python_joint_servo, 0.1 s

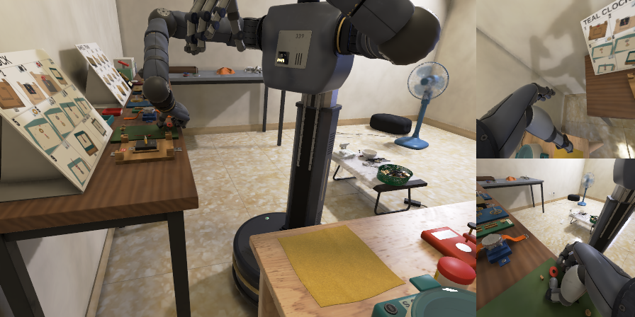R joints 97 27 -129 87 -65 101 64, 426 -279 874, -2 -55 -84, -100 2 1, 18, tips 17 24 106, 17 70 108, 6 44 75, -10 40 66, -21 39 60. L joints 86 33 -54 98 58 -103 50, 591 156 1153, 0 0 -100, -100 0 0, 96, tips 15 12 123, 21 -106 124, 4 -106 125, -13 -107 122, -28 -104 102. Torso joints 679. Base. Camera 947 544 1166, -67 -63 -40, -69 72 2
right.servo_j([1.692, 0.470, -2.249, 1.518, -1.134, 1.765, 1.119])
right.gripper.move(0.018)
right.move_thumb(0.017, 0.024, 0.106)
right.move_index(0.017, 0.070, 0.108)
right.move_middle(0.006, 0.044, 0.075)
right.move_ring(-0.010, 0.040, 0.066)
right.move_little(-0.021, 0.039, 0.060)
left.servo_j([1.508, 0.578, -0.941, 1.702, 1.008, -1.803, 0.868])
left.gripper.move(0.096)
left.move_thumb(0.015, 0.012, 0.123)
left.move_index(0.021, -0.106, 0.124)
left.move_middle(0.004, -0.106, 0.125)
left.move_ring(-0.013, -0.107, 0.122)
left.move_little(-0.028, -0.104, 0.102)
torso.move(0.679)
base.move(0.000, 0.000, 0.000)

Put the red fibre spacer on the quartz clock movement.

right.servo_j([1.685, 0.472, -2.252, 1.515, -1.141, 1.758, 1.115])
right.move_thumb(0.017, 0.024, 0.107)
right.move_index(0.016, 0.070, 0.108)
right.move_little(-0.021, 0.039, 0.059)
